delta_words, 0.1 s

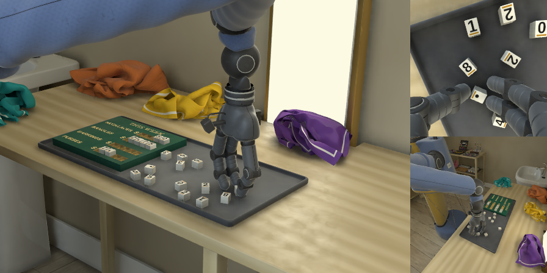R 77 596 1283, 0 100 0, -48 0 88, 22, tips 0 -23 177, 15 21 178, -15 22 179. Base. Camera 629, 1 36 93, 100 -2 0

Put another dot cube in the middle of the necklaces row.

R right 0 close 6t500505500i500496500m500495500
